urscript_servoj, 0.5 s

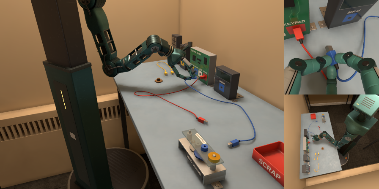R joints 72 5 121 39 -80 94, 287 -418 77, 19 -64 -74, -98 -18 -9, 9, tips 0 -9 150, 13 8 153, -12 7 152. Torso joints 677. Base. Camera -589 -867 461, 67 60 -44, 64 -77 -6
servoj([1.2517, 0.0927, 2.1136, 0.6798, -1.3906, 1.6377])
rq_move(240)
set_thumb([0.000, -0.009, 0.150])
set_index([0.013, 0.008, 0.153])
set_middle([-0.012, 0.007, 0.152])
set_torso([0.677])
set_base([0.000, 0.000, 0.0000])

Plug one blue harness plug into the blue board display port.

servoj([0.8045, -0.1005, 2.1361, 0.1921, -0.9606, 1.6800])
rq_move(255)
set_thumb([0.000, -0.006, 0.149])
set_index([0.003, 0.002, 0.147])
set_middle([-0.003, 0.002, 0.148])
set_base([0.000, 0.000, -0.0002])
